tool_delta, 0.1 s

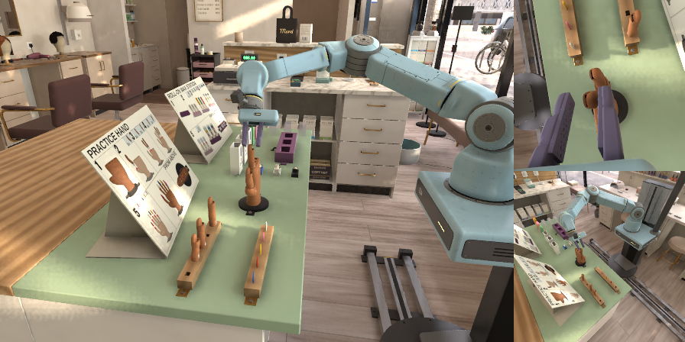R -25 300 884, -9 79 -61, -99 1 16, 26. Base. Camera 514, 0 40 92, 100 0 0

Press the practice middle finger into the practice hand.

R521508489 B500500500
